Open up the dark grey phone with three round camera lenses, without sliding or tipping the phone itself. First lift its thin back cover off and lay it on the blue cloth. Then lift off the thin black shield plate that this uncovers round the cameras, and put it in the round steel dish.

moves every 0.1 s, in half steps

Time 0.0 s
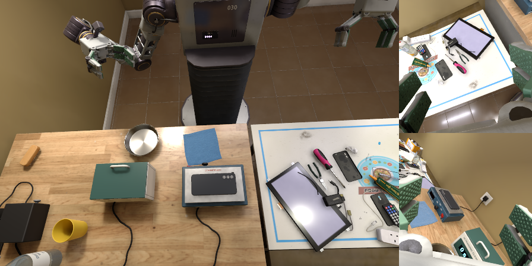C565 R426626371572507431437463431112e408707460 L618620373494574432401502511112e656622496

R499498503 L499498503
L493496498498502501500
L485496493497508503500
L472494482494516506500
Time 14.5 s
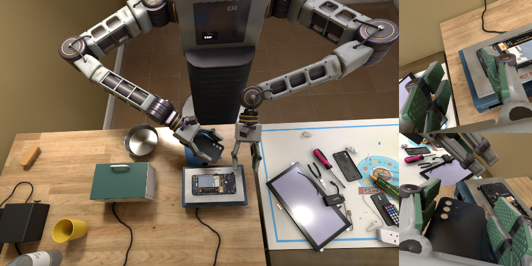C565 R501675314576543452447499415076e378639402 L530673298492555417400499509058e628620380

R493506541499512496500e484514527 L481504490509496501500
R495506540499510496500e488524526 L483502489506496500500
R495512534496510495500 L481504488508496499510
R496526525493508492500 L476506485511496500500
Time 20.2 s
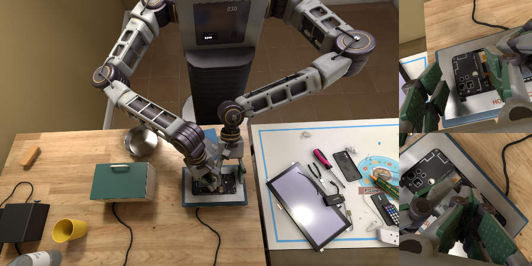C565 R498681282524588460415500448000e411645373 L517679289500571429400499499062e608620370

R500518500 L501502504
R500522500
R500524500
hold
hold
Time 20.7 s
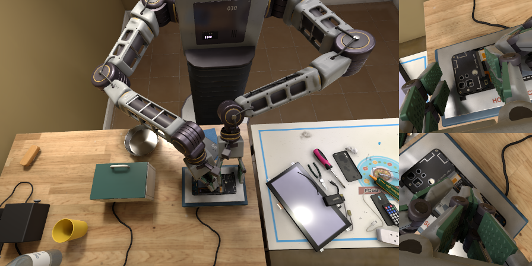C565 R498681282524588459415500448000e411646373 L517679289500571429400499498062e608621370

hold
hold
L500500500
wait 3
L500498500500500500486
L499498498
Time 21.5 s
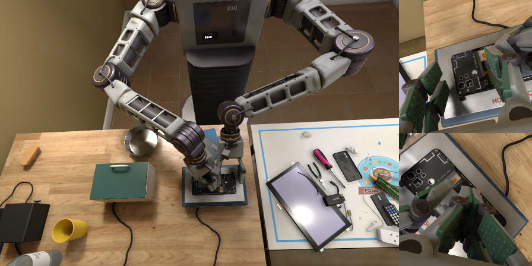C565 R498681282524588460415500448000e412646373 L517679289500571429400499498062e608621370

hold
hold
L502502499
L502506499
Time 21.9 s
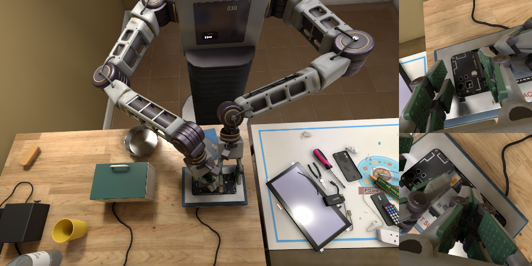C565 R498681282524588460415500448000e412646373 L517680289500571429400499499048e608621370

L503510501
L501510502
L501512502
L501514502500500500500
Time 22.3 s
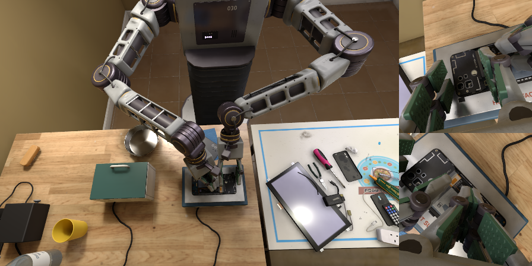C565 R498681282524588459415499448000e412646373 L517681289500570429400498499048e608622370

L501514502502500499490
hold
L500516500
hold
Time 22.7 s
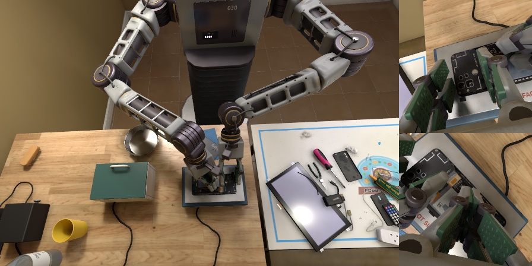C565 R498681282524588459415499448000e412646373 L517681289500570429400498499043e608622370

hold
L498516501500500500493
hold
hold
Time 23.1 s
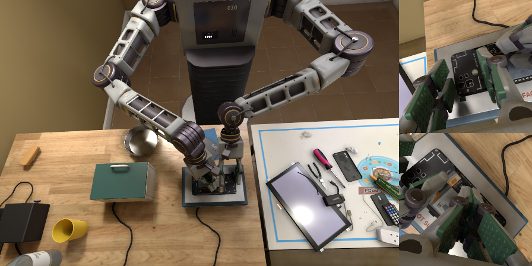C565 R498681282524588459415499448000e412646373 L517681289500570429400499499043e608622370

L497516499503500501500
hold
L497514499
L498512501
L498508501
L498504501
L498500501
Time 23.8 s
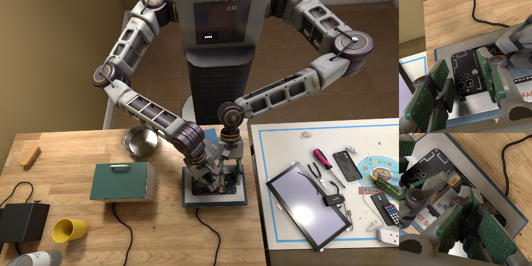C565 R498681282524588460415500448000e412646373 L517681289500570429400499499043e608622369

L498496501
L498496501
L500494500
hold
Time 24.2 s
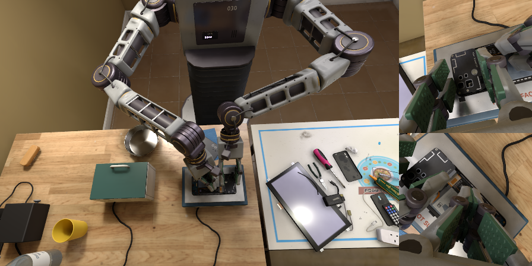C565 R498681282524588460415500448000e412646373 L517680289500571429400498498042e608622370

L500492500
hold
L500494500
L501494502
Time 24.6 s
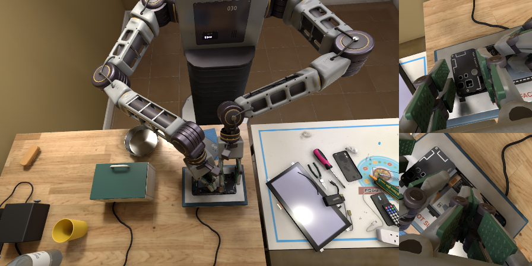C565 R498681282524588460415500448000e412646373 L517679289500571429400498499042e608621370

hold
L502498499
hold
hold
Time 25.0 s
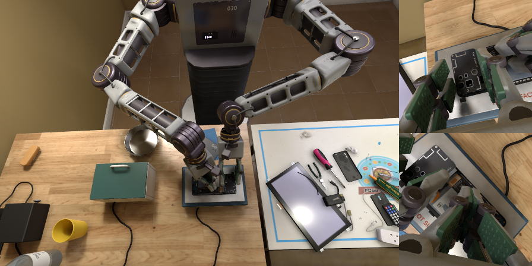C565 R498681282524588460415500448000e412646373 L517679289500571429400498498042e608621370

R500518500
R500512500
R498498501 L501498502
R497482503
R484462510 L501492502
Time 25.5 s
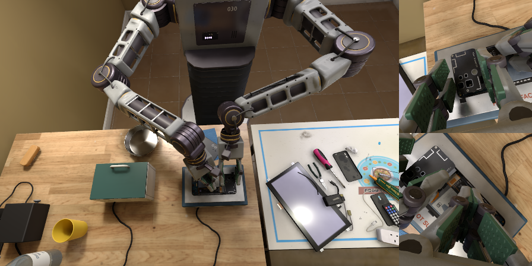C565 R498680282524588460415500448000e411645373 L517679288500571429400498499042e608621370

R471446519 L499486504
R453438530 L496480508
R441438536500500500510 L491478512
R431442538500504500508 L475480520
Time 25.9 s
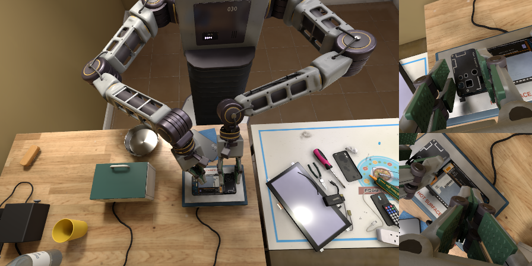C565 R490669287524588459414500448000e403641377 L516677289500571429400498499042e608620370

R425450540499506498513 L458486530e467490491
R419462540496510499500 L439492543
R412476540494516500514 L428496554
R409484544493520498500 L423498558
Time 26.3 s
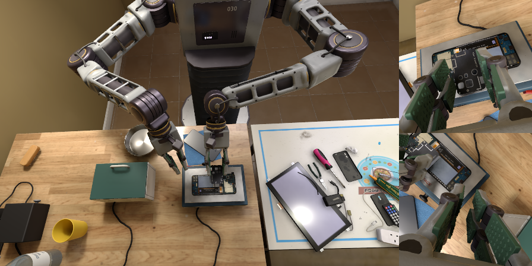C565 R473660295522587455411499454016e389639389 L506674296500571429400498499042e599618368

R409488544493522498507 L423498558
R409490544491522499500 L423498558
R411488541491522499507 L426498554
R411490541493522498500 L426498554500502500500e430500496
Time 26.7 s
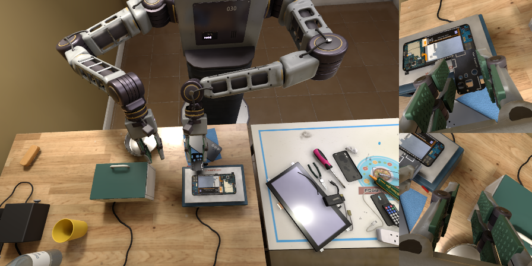C565 R450657305514583446404497471035e375637406 L486674310500571429400498498042e585618365

R411488543493522498507 L425500553500504500500e434500499
R411490543491522499500 L428504547500512500500e441504500
R411488543491522499508 L430508542500520500500
R411488543491522499500 L434512535501528502500
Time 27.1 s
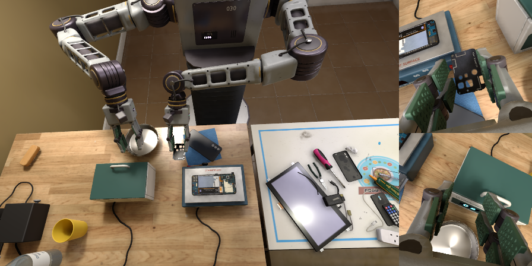C565 R430655315506578438401497488050e366633427 L470676320495571429400499507042e573618365

R411488543491522499507 L434514530501534502500
R411488541491522499500 L436516528499538503500
R411488541492520496503 L436516530498538501500
R412490540493520498500 L436518530500538500500
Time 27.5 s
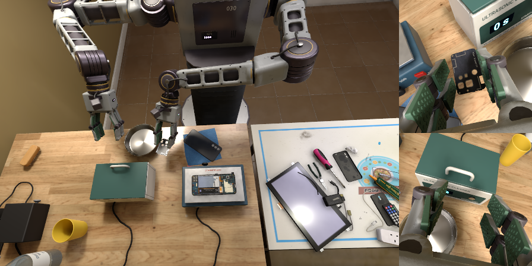C565 R410653324497574433400499504060e363626449 L455680326476571433405499533042e569621366

R423490539493520498500e503484573 L434516530500536500500
R443492529494516500500 L434516530501538502500
R464492517496510499500 L436516530501538502500
R486496507 L439514526501536502500
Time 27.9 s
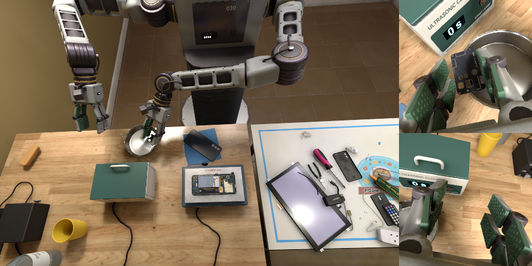C565 R396652330489571430401500515060e364623462 L440684333459571443418498557042e564625366

R497496503 L445512524500532500500
L458510519498524501500e474504505
L474504516499516503500e486506503
L490498508501508502500e496506501
